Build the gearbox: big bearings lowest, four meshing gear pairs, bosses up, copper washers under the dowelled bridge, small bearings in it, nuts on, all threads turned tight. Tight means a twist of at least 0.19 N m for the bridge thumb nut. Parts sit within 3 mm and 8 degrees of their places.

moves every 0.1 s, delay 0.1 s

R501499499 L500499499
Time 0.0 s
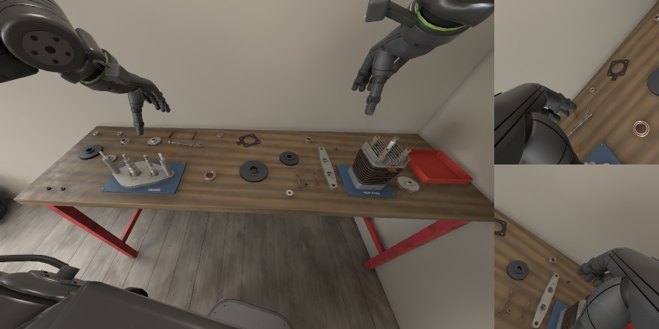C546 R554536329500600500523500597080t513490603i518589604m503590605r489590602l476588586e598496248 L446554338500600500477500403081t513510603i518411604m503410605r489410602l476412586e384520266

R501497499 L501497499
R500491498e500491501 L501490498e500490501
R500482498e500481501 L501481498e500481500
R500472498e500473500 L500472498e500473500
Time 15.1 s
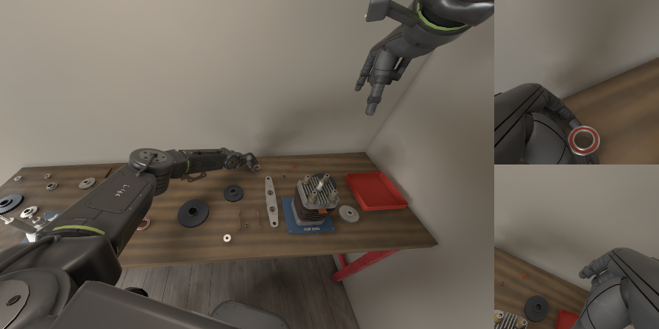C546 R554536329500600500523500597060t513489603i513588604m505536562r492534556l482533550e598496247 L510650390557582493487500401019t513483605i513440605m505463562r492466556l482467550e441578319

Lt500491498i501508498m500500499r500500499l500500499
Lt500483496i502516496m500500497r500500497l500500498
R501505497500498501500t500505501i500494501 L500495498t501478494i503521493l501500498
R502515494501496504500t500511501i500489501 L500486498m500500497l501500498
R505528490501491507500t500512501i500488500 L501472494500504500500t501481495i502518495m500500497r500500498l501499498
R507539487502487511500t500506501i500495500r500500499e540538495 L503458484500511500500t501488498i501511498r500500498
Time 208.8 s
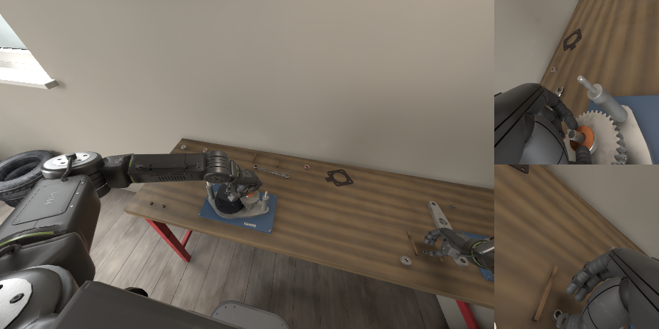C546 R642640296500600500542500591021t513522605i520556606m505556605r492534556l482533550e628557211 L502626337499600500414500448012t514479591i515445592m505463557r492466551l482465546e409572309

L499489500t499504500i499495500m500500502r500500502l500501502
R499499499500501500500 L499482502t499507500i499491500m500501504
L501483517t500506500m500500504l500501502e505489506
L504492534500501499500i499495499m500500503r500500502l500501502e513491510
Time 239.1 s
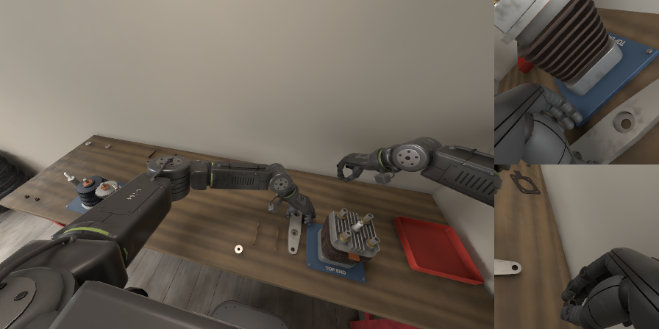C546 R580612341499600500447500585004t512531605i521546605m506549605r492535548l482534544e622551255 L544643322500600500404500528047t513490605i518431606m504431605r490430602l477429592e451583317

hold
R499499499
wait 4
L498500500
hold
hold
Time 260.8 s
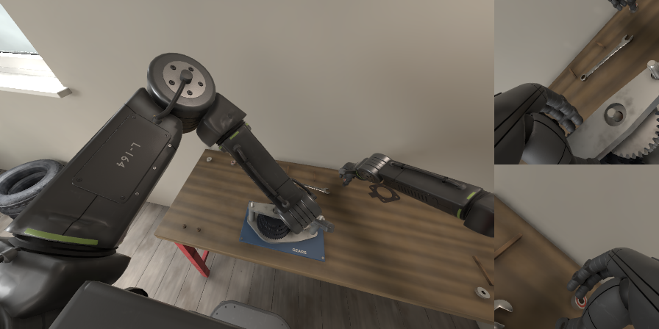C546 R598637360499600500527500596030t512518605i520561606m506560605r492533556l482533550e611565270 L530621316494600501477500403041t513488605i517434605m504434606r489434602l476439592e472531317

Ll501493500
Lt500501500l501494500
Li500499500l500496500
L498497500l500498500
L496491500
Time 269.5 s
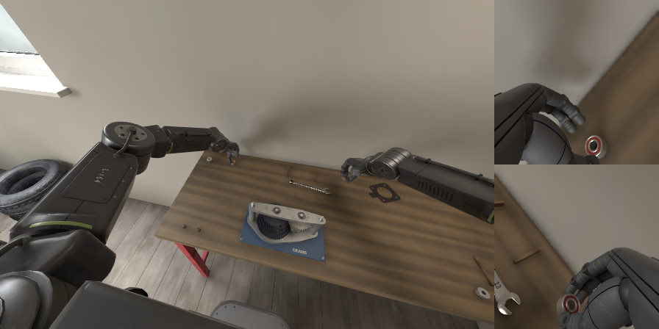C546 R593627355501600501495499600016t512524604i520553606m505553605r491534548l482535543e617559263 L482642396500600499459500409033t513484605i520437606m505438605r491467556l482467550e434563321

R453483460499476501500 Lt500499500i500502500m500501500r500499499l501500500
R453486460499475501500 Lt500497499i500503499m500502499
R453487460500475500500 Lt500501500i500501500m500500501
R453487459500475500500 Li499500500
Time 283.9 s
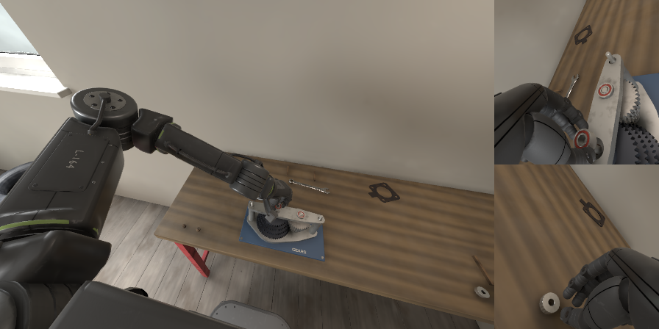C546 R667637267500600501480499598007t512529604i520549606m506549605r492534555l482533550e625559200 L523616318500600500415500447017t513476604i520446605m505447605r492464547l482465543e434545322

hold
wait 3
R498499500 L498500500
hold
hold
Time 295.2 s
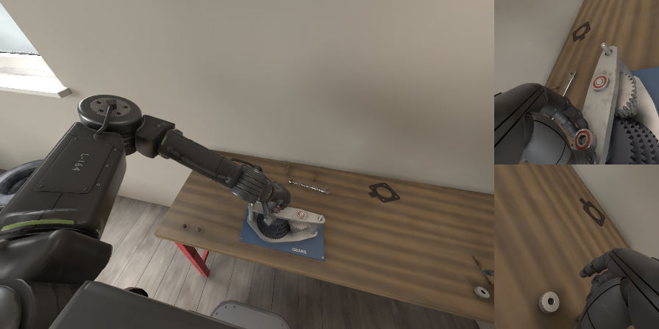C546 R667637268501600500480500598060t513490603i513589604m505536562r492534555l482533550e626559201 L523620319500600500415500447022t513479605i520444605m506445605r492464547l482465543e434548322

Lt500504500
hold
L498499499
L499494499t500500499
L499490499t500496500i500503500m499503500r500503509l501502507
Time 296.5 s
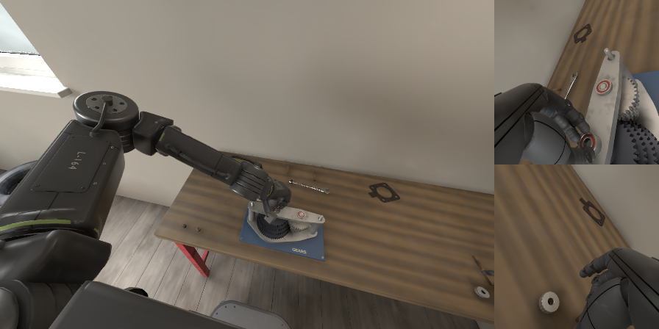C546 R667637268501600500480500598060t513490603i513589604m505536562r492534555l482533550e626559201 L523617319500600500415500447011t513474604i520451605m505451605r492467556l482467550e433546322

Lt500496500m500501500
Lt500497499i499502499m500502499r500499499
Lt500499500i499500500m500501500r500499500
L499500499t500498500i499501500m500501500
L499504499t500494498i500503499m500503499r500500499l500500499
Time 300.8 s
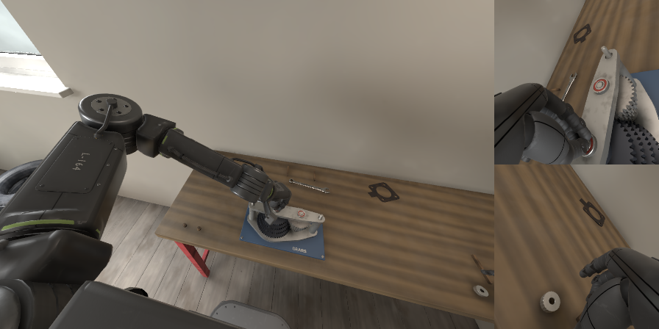C546 R667637268501600501480499598060t513490603i513589604m505536562r492534555l482533550e626559202 L524619320501600501415501447000t511465603i519458604m505455604r492465550l482466545e435548323

Lt502499500m500501500
Lm500501500
Lt502497500m500502500
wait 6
Lr500500499
Ll500500499
Lt502498500
hold
hold
hold
hold
Lt502499500
hold
hold
Lt502497500
hold
Lr500500501l500500501
hold
hold
hold
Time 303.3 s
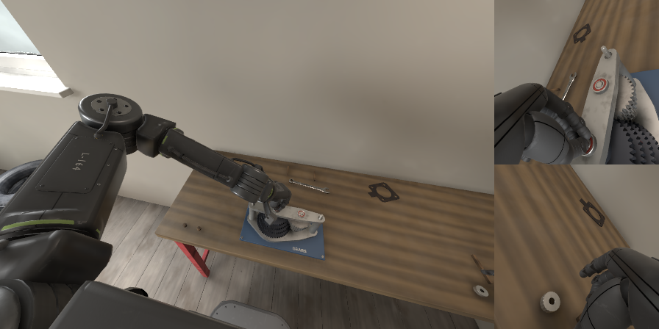C546 R667637268501600501480499598060t513490603i513589604m505536562r492534555l482533550e626559202 L524619320501600501415501447000t511464603i519457604m505455604r492465549l482466544e435548324

hold
Lr500500499
Ll500500499
hold
hold
hold
Lt502498500
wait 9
R495501507499500501500t500509501i500491501 L498506501
R491503511t500514501i500486501 L496494504499498501500t502501501i501498501m500500501r500500502l501500501
R491509511499499501500t499516501i500485501 L487483516500494500500t501505502i501495502m500498501r500502503l500500503
R493514506t499514500i500486500 L475474530500490500500t500506501i501494501m500496501r500501505l500501503
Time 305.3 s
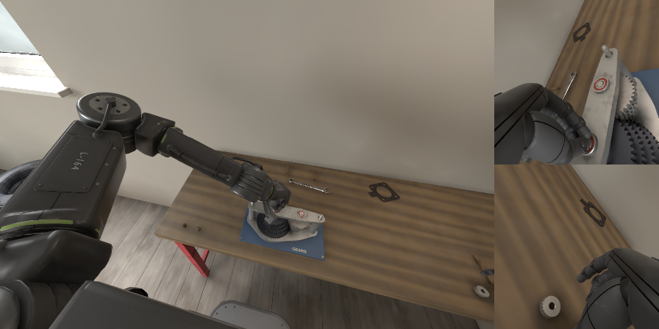C546 R665637270500600500481500598044t513500604i513578605m505536562r492534555l482533550e626558202 L522618319500600500416500446000t512465603i519456604m505455605r492465550l482466545e434547322

R496512500t500514500i500486500 L464478541501486500500t500505501l501502503e466483489
Rt500505500i500495500 L458489548500484500500r500500503l501501503e466490488
Rt501508500i501493500m500500498r500500498l501500498 L456502552500482500500l500500501e470499489
Rt500501500i500497500m500501500r500500501l501500500 L456509555500481500500r500500502l500500501e474506490
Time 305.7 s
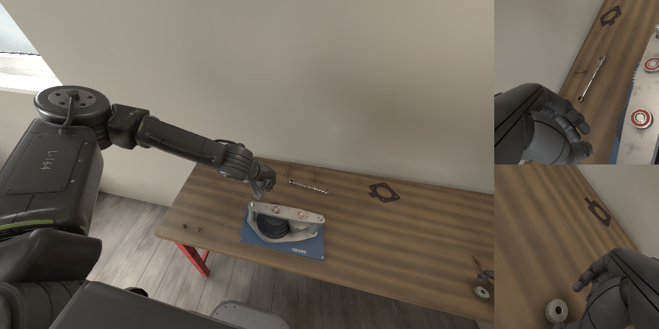C546 R664642270499600500480500598025t513513604i513565605m505536562r492534555l482533550e627559205 L511612333500600500426500433007t512470604i520451605m505451605r492466554l482467549e424543319

Rt500503500m500500501r500500501 L456513554501480500500r500500501l500500501e477509491
Rt500502500i500497500m500500501r500500501l500500501 L456515554501480500500e483510493
Rt500507499i500492499m500500499r500501498l500500499 L456516553501479500500e488510495
Rt500501500i500499500m501500500r500501500l500501500 L457517553500479500500e492510497
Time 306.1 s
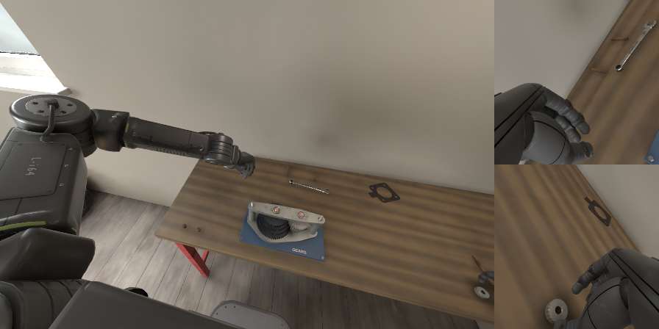C546 R664642270499600500480500598019t513517604i513561605m505537562r492534556l482533550e627558205 L497617351500600500443500418007t513470605i520450605m505451605r492466556l482467550e415545315

Ri500503500m500500501l500500501 L457519552500479500500e496513499
R499500500m500500501r500500501l500500501 L457520552501479500500e500512501
Rt500498500 L457521552501479500500
L458521552501479501500
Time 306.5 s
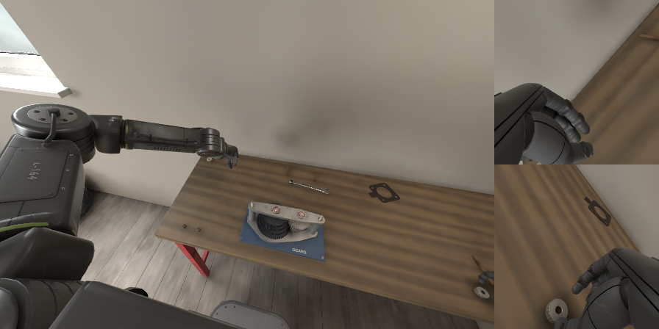C546 R664642270499600500480500598019t513517604i513562605m505537563r492534556l482533550e627558205 L483623369500600499464500407007t513470605i520450605m505451605r492466556l482467550e413548314

L458521552501480500500
L459522552501481500500
L458522552501482500500
L460522550501483500500e525519511
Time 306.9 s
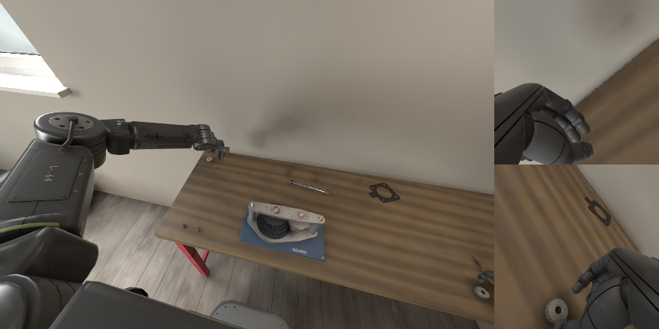C546 R664642270500600500480500598020t513516604i513562605m505537562r492534556l482533550e627558205 L468630387501600499487499401007t513470605i520450605m505451605r492466556l482467550e415553316

L465519543501486501500
L473515534501490501500
L484509520
L492504509501497500500
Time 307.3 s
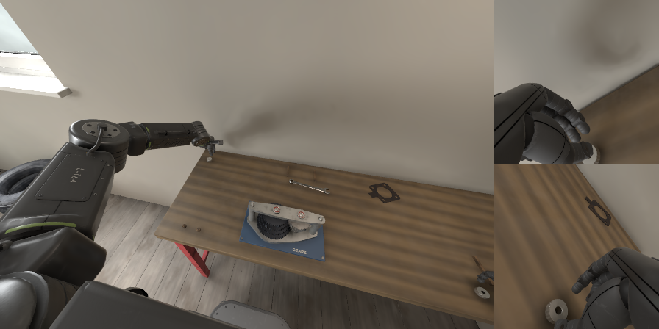C546 R664642270500600500480500598020t513516604i513562605m505537562r492534556l482533550e627558205 L457636401500600499502499400007t513470605i520450605m505451605r492466556l482467550e423559318

hold
hold
L500500499
hold
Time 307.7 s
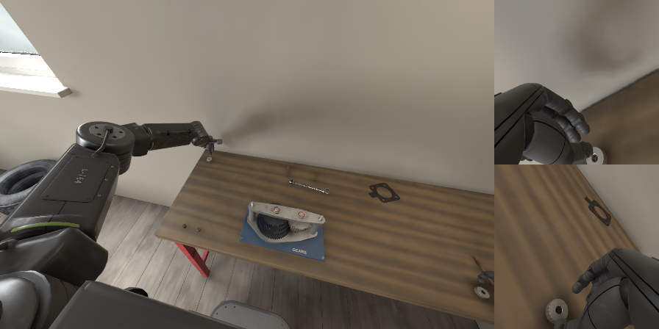C546 R664642270499600500480500598020t513516604i513562605m505537562r492534556l482533550e627558205 L456637403500600500504500400007t513470605i520450605m505451605r492466556l482467550e424561319

hold
R499505499
R499511499500500499500
R499514499
R499514499t500503500i500498500
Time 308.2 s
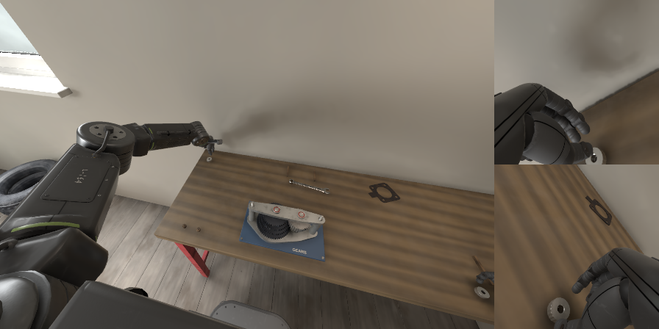C546 R665643270500600500480500598020t513516604i513562605m505537562r492534556l482533550e627558206 L456637403500600500504500400007t513470605i520450605m505451605r492466556l482467550e424561319

R499509499t500505500i500496500
R498505499
R498502499t500504500i500496500
Rt500504500i500496500
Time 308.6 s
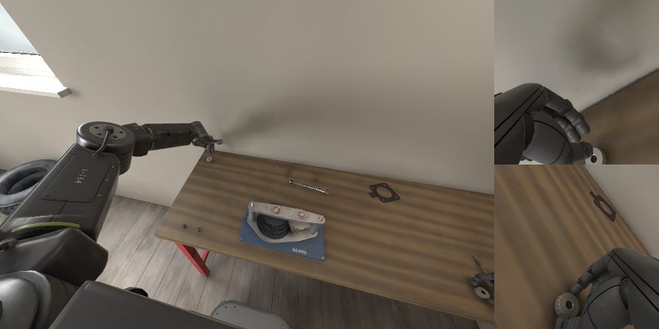C546 R664647270500600500480500598015t513520604i513559605m505537562r492534556l482533550e628558209 L456637403500600500504500400007t513470605i520450605m505451605r492466556l482467550e424561319

hold
Rt500501500i500499500
Rt500505499i500495499m500500499r500500499l500500499
Rt501510497i501490497m500500497r500500497l500500498
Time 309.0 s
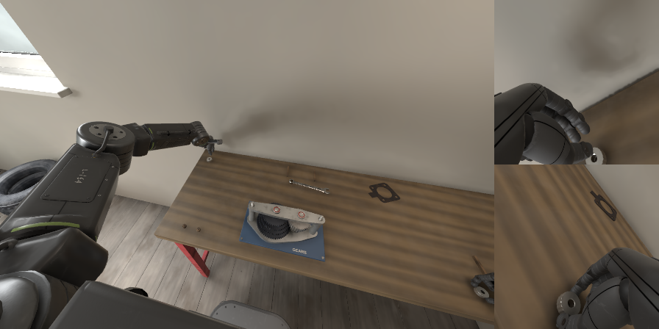C546 R664648270500600500480500598012t513522605i513558605m505537562r492534556l482533550e628558210 L456637403500600500504500400007t513470605i520450605m505451605r492466556l482467550e424561319

Rt501511497i501489497l501500498
Rt501512497i502488497m500500497l501500498
Rm500500497r500500498l501500498
Rt500511497r500500498
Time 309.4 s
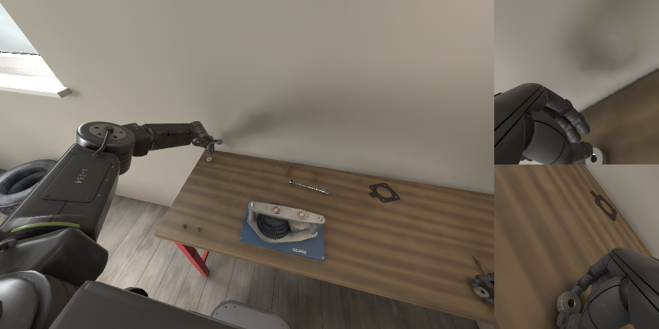C546 R664648270500600500480500598010t513523604i513556605m505537559r492534553l483533548e628558210 L456637403500600500504500400007t513470605i520450605m505451605r492466556l482467550e424561319

Ri501489497m500500497r500500498l500500498 Lt500502500i500498501
Lt500510502i500488503m500505495
Rm500500497r500500498l500500498 Lt500523502i499475502m499514479
Lt500533499i494467498m500513466
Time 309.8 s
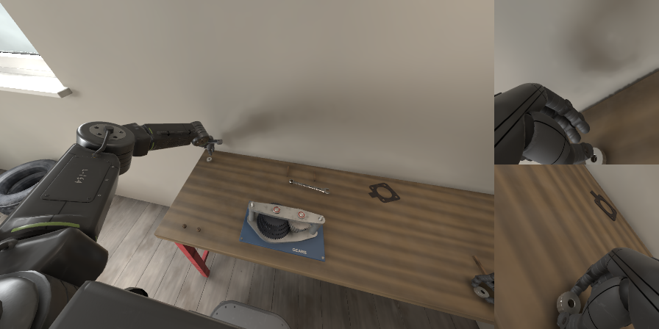C546 R664648270500600500480500598010t513523604i513556605m505537556r492534551l482533546e628558210 L456637403500600500504500400011t512473605i520447607m505452604r492466556l482467550e424561319

Lt500531497i494472496m500505466
Rm500501498r500501498l500501499 Li494484496m501500479
hold
Lm500500496
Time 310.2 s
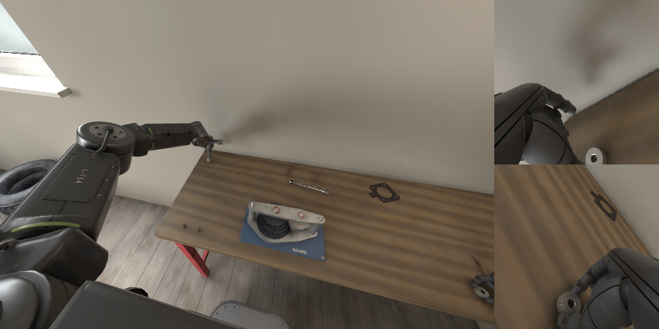C546 R664648270500600500480500598010t513523604i513556605m505537554r492534549l482533545e628558210 L456637403500600500504500400057t512508604i514412604m505464566r492466556l482467550e424561319

hold
Rr499501499l500501499
R499494499501499500500 L495500498t500495501i500511501
R499485499 L489500497t500489501i500516501
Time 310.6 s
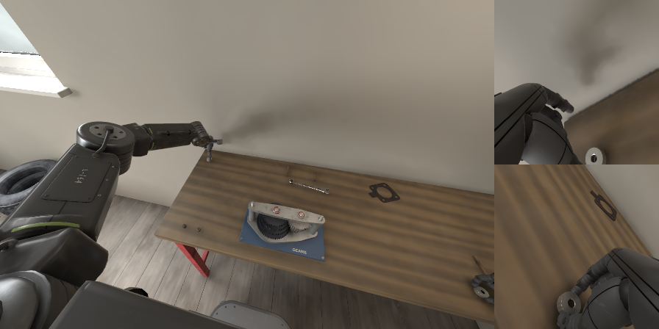C546 R664648270500600500480500598011t513523604i513556605m505538553r492535548l482534543e628558210 L456637403500600500504500400060t512510603i513412604m505464562r492466556l482467550e424561319

R492473502500495500500 L486505497500499500500t500487501i500516501
R480461506500488500500t500507498i501493498 L489513497t500487500i500514500
R468457511500481500500 L493516498t500488500i500512500
R459461514500477500500t500509498i501491498 L497512499t500488500i500506500
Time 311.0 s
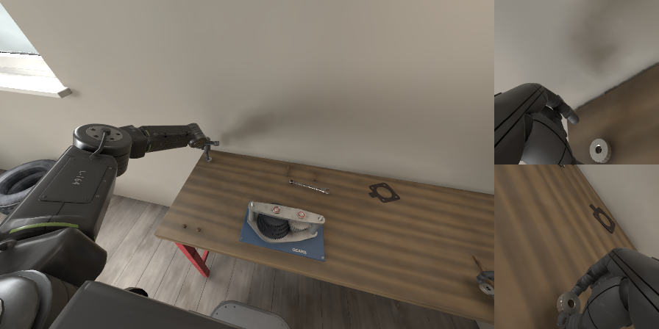C546 R661639271500600500472500596011t513523604i513556605m505538553r491536547l482535543e627558204 L452640402500600500505500400035t513495604i513432605m505464562r492466556l482467550e423561318

R454469516500476500500t500510498i501490498 Lt500494500
R452475517500475500500t501511497i502489497 L500501499t500497500i500504500r500500499
R452479517500475500500 Lt500501500i500502500r499500500
R452482517500475501500t501512497i502488497 Lt500496500
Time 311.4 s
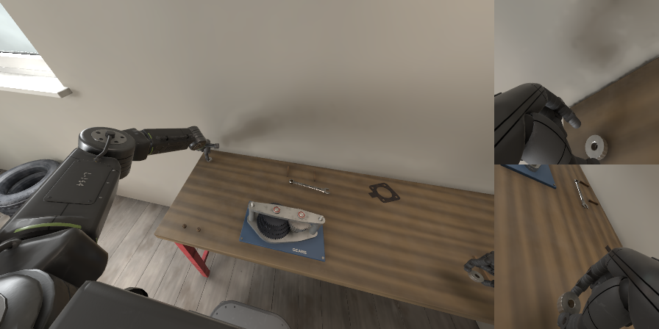C546 R646629277501600500447500585011t513523604i513556605m505538553r491536547l482535543e625558199 L452642402500600500505500400024t512487605i513438605m505464562r492466555l482467550e423563318

R453485516500475501500 Li500503500
R453487516500475501500 Lt500498500i499500500
R454487516500475501500 Lt500498500i500502500r501500500
R455488516500475501500 Lt500499500i500499500
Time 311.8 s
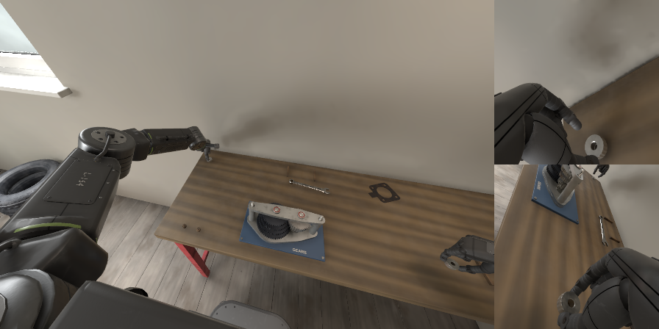C546 R631624282501600500425500566011t513524604i513556605m505538553r491536547l482535543e627557202 L452642402500600500505500400021t513484605i513439605m505464562r491466555l482467550e423563318

R456489516500475501500 Li500499500
R456490515500475500500
R456490515500475500500t500508498i501491498
R456490515500475500500t500505499i500494499m500500501
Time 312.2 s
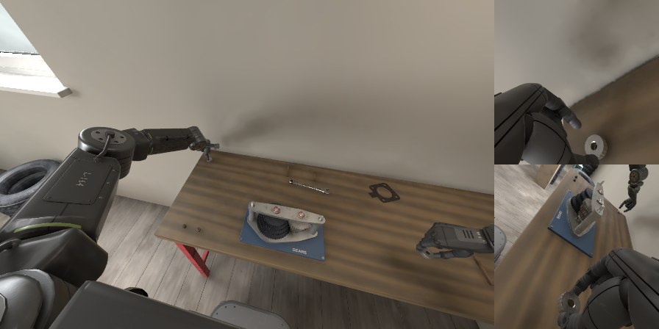C546 R616620288501600500409500541011t513524604i513556605m505538553r491536547l482535543e628555210 L452642402500600500505500400020t513484605i513438605m505464562r492466555l482467550e423563318

R456490516500475501500m500500502r500500501l500500501
R456491516500476501500m500499503r500500502
R455492516500476501500l501499502e500491542 Le502501501
R455492516500476500500e498489544
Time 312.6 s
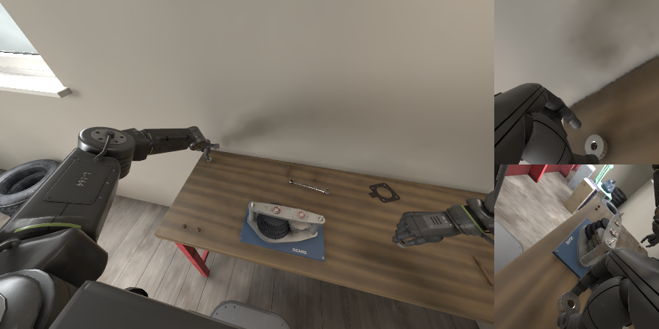C546 R602617293500600500401500513011t513523604i512557606m505537555r491536548l482535544e629554221 L452642402500600500505500400020t513484605i513438605m505464562r492466555l482467550e423563318

R454491516500475500500
R453491516500475500500
R451492517500475500500t500507499i501492498
R450492518500476500500t500508498i502491497
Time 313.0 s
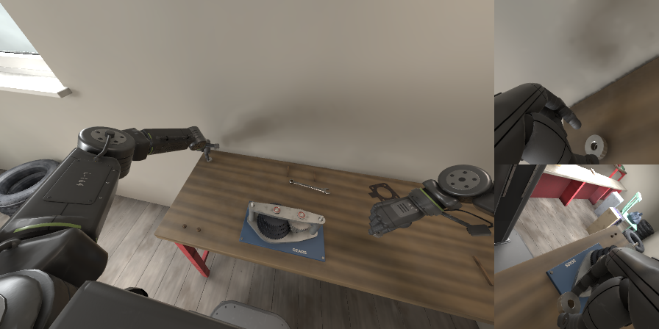C546 R586615299500600500401500484011t513523604i512557606m505537555r491536549l482534545e628550236 L452642402500600500505500400020t513484605i513438605m505464562r492466555l482467550e423563318

R448492519501476501500t500509498i502490497m500501499r500500499l500501499e481492556
R446492519501476501500t500511497i501490497m500501498r500500498e477492556
R447493518500478501500t500512497i501489497l500501498e473492555
R453493516500482500500t501513497
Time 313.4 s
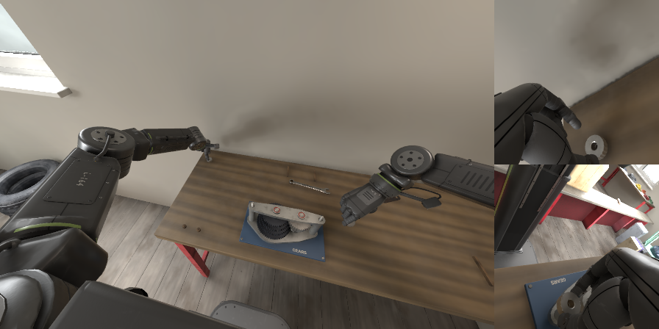C546 R569613306500600500410500456011t512523605i513556605m505538554r491536548l482535544e623548253 L452642402500600500505500400020t513484605i513438605m505464562r492466555l482467550e423563318

R466495512500487500500i502488497m500500499r500501499
R481496506
hold
Rt501510497i502489497
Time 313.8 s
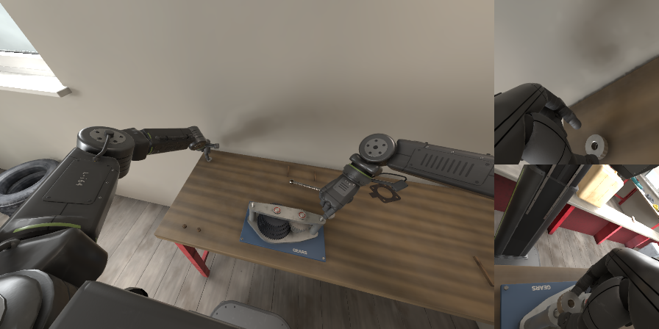C547 R558611309500600500417500444010t512524605i513556605m506538553r492536547l482535543e616546266 L452642401500600500505500400020t513484605i513438605m505464562r492466555l482467550e424563317

R501500498t500506498i501493498
Rt500505499i501494499m500500501r500499501l500499501
Rm500500502r500499502
Rl500499502
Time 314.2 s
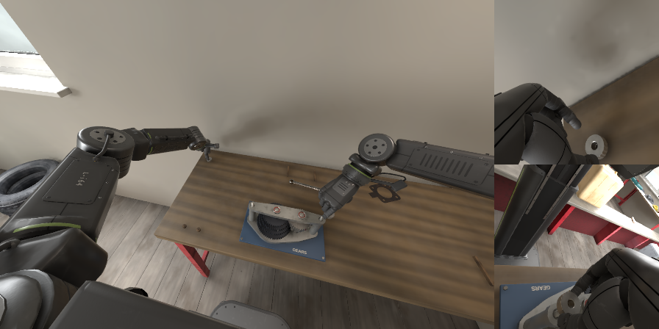C546 R558611310500600500417500444011t512523605i513556605m506538553r492536548l482535543e615547266 L452642402500600500505500400020t513484605i513438605m505464562r492466555l482467550e423563318

Rm500500502
R501500498 L501499498
hold
hold
R501499499
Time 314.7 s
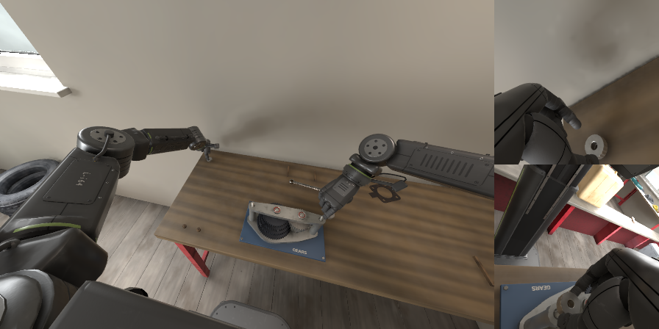C546 R558611309500600500417500444011t512523605i513556606m506537555r492535549l482534545e615547266 L453642402500600500505500400020t513484605i513438605m505464562r492466555l482467550e423563318

hold
hold
L500505498
L499510498
L499514498
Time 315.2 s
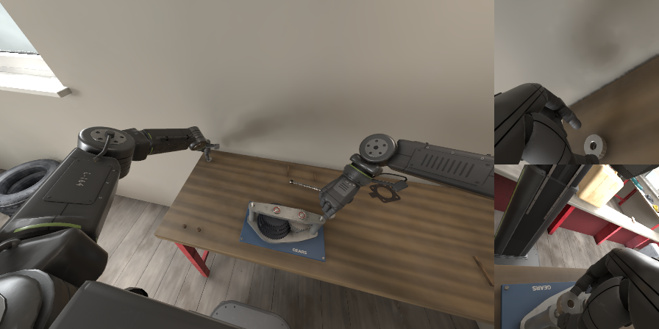C546 R558611309500600500417500444011t512523605i513556606m506537556r492535549l482534545e615547266 L453643402500600500505500400020t513484605i513438605m505464562r492466555l482467550e424563318

L500514498t500497500i500502500
L500510498t500495500i500504500
L500506498t500495500i500504500
Lt500495500i500504500
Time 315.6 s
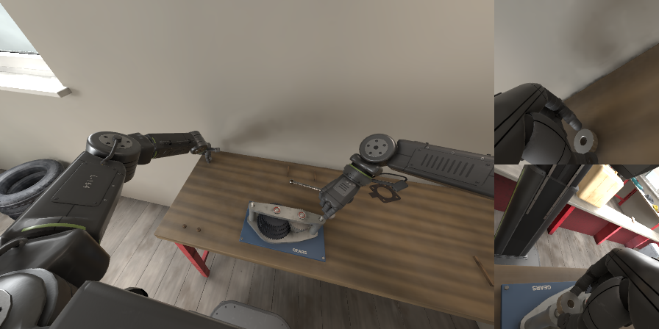C546 R558611309500600500417500444011t512523605i513556606m506537556r492535549l482534545e615547266 L453647401500600500505500400016t513480605i513440605m505464562r492466555l482467550e425566318

Lt500495500i500504500
Li500504500
Lt500500499i500501500
Lt500496499i500505499
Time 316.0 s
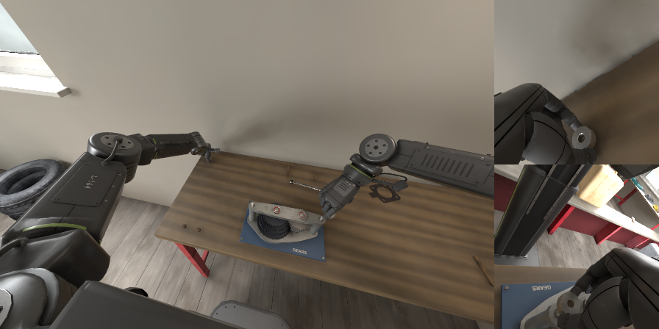C546 R558611309500600500417500444011t512523605i513556606m506537556r492535549l482534545e615547266 L452648401500600500505500400011t513477605i513442606m505464562r492466555l482467550e425567318

Lt501491497i501509497m500500498r500500498l500500498
Lt501488497i501512497m501500497l501500498
Lr500500497
Lm500500497l501500498
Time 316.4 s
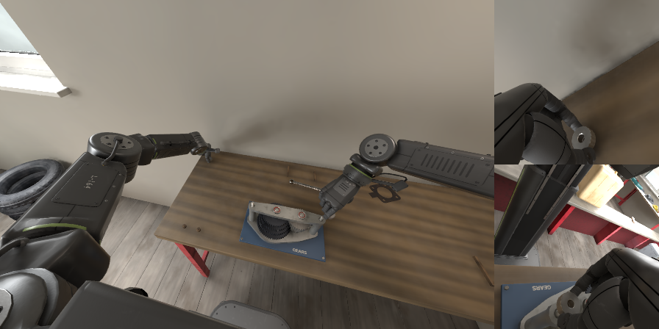C546 R558611309500600500417500444011t512523605i513556606m506537556r492535549l482534545e615547266 L452648401500600500505500400010t513476604i513444605m505464560r492466554l482467548e426567318

Lm500500497r500500498
R497497500 L500494498r500500498l500500498
R492492501500499500500 L500486498m500500497r500500498l500500498
R490494502t501506498r500500501 L504473494500501500500
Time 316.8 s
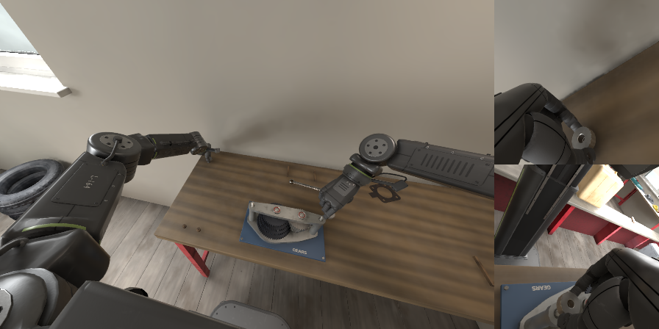C546 R558611310500600500417500444011t512523605i513556606m506537556r492535549l482534545e615547266 L452647401500600500505500400010t513476604i513444605m506464557r492466551l483467546e425567318

R492504501 L510460486500503500500m500500498r500500498l500500498e482471496
R495511500501499500500 L519454475500505500500e477465493
R498510499 L528456463500507500500m500499498r499499498l500499499
L535463455500508500500
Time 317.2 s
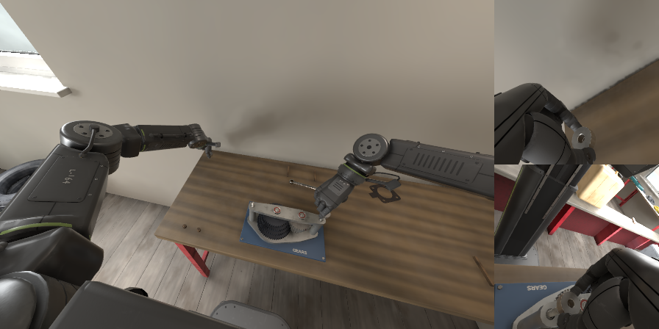C546 R555612310500600500418500443011t513523604i513556606m506537556r492535550l482534545e614547268 L456635397500600501501501400010t513476604i512444605m506464554r492467549l482467544e420559317

R501501499500500500500 L539469450500509500500
L540473449499510500500
L541477447499510500500e494484496
L542480447499510500500m500499500r500499499l500499499
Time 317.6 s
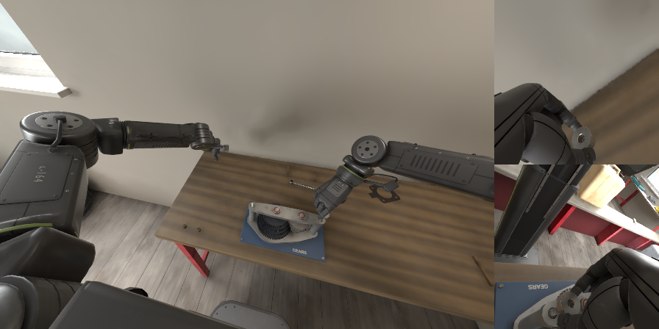C546 R555613311500600500418500442011t513523604i513556606m506537556r492535550l482534545e614548269 L469625381500600501491501400010t513476604i512444605m506463553r491466548l482466544e413552314

L543483446499510500500
L543484445499510500500
L543485445499510499500
L543486445499510499500e515491507
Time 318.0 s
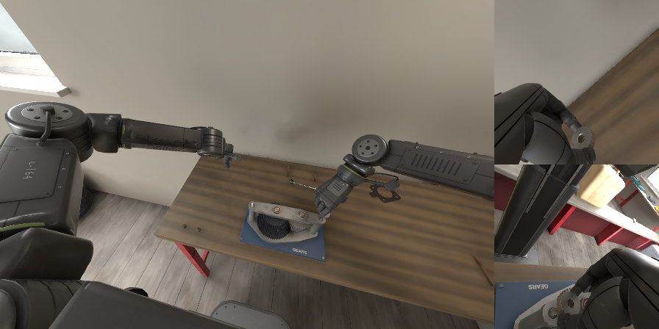C546 R555612311500600500418500443011t513523604i513556606m506537556r492535550l482534545e614547269 L483618364500600501480501402011t513476604i512444605m506462553r492465548l482465543e413547313

L543488445499510500500
L543489445499510500500
L543490445499509500500
L539490450499507500500
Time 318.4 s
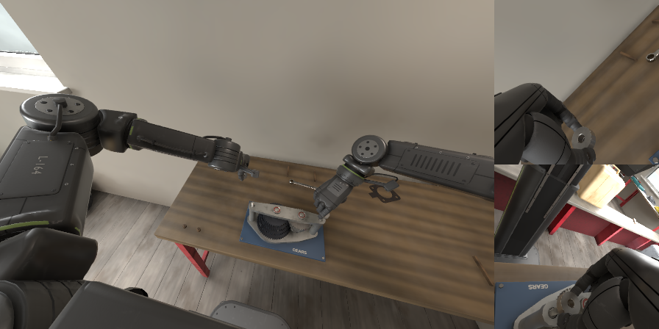C546 R555613311500600500418500443011t513523604i513556606m506537556r492535550l482534545e614548269 L498615346500600501469501405011t513476604i512444605m506462553r492465547l482465543e418545316

L532492459500506500500e529496510
L522494471e523496507
L512497484
hold
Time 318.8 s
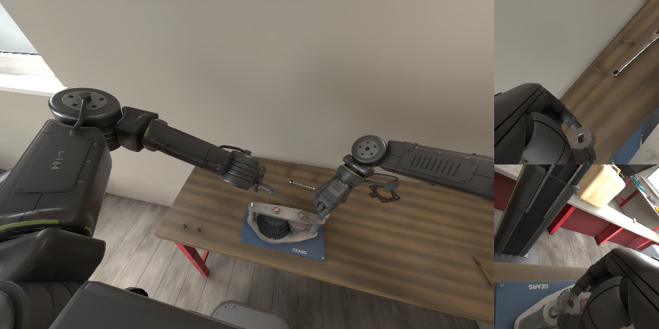C546 R555613311500600500418500443011t513523604i513556606m506537556r492535550l482534545e613548269 L508612333500600501463501407011t513476604i512444605m506462553r492465547l482465543e427544319

hold
hold
Lt500489497i502511497r500499499
hold
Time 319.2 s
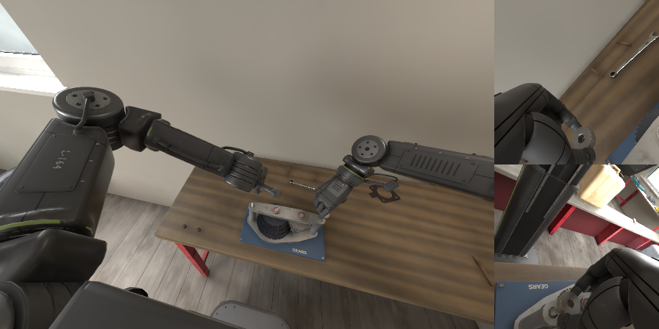C546 R555613311500600500418500443011t513523604i513556606m506537556r492535550l482534545e614548269 L509612332500600501463500407011t513476604i512444605m506462553r492465547l482465543e429544320

R499500499
R498502499
R498503500
R498503500
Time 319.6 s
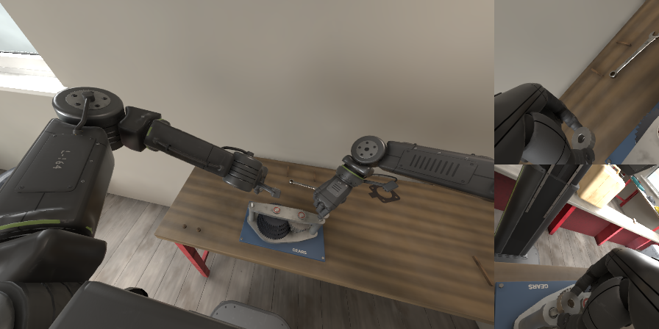C546 R555613311500600500418500443011t513523604i513556606m506537556r492535550l482534545e613548269 L509612332500600500463500407010t512476604i513444605m506462553r492464547l482465543e429544320

R499503500
R499503499
R500503499
R500504499
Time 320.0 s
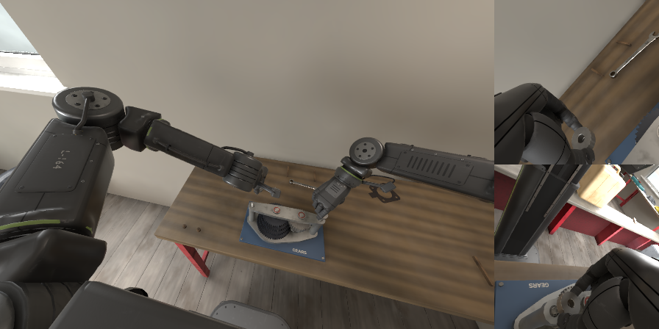C546 R555615311500600500418500443011t513523604i513556606m506537556r492535550l482534545e613549269 L509612332500600500463500407010t512476604i513444605m506462553r492464547l482465543e429544320

R500503499
hold
hold
hold
hold
